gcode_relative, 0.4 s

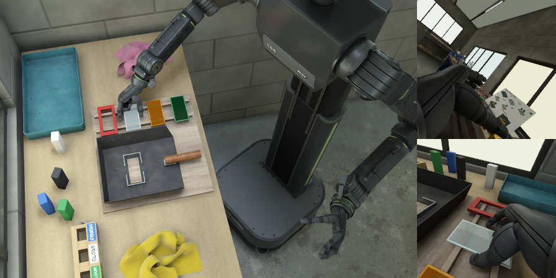R 442 -364 30, 23 46 -86, 89 -46 0, 38, tips 12 5 104, 13 74 106, 5 37 62, -8 34 56, -18 33 50. L 353 363 242, 94 -35 1, -33 -91 -26, 81, tips 13 10 103, 18 -89 104, 3 -89 105, -11 -90 102, -24 -88 86. Base. Camera 811 451 1344, -34 -37 -86, -77 64 2

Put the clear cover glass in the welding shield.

T1 G91 G1 X0.3 Y-0.4 Z-1.2 A0.0 B0.0 C0.0 S16.7
T1 M100 (thumb) 0.1 8.5 0.0
T1 M100 (index) 0.5 -8.9 0.7
T1 M100 (middle) 0.0 0.0 -1.7
T1 M100 (ring) 0.0 -0.8 -2.0
T1 M100 (little) 0.4 0.3 -1.1
